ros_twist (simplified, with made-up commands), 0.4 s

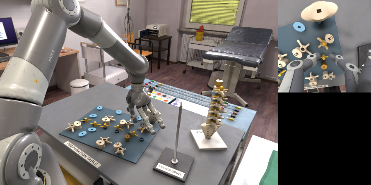R 577 248 863, 1 -5 -100, 15 -99 5, 25, tips 0 -25 176, 30 125 156, 0 23 178, -30 122 160. Base. Camera 111 -409 1405, 52 74 -43, 82 -57 1

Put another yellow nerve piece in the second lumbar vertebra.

twist: {linear: {x: -0.044, y: -0.008, z: -0.006}, angular: {x: -0.01, y: 0.01, z: -1.53}}
gripper: {position: 0.025}
thumb: {thumb_x: 0.000, thumb_y: 0.000, thumb_z: 0.000}
index: {index_x: 0.000, index_y: 0.000, index_z: 0.000}
middle: {middle_x: 0.000, middle_y: 0.000, middle_z: 0.000}
ring: {ring_x: 0.000, ring_y: 0.000, ring_z: 0.000}
cmd_vel: {linear: {x: 0.000, y: 0.000}, angular: {z: 0.000}}
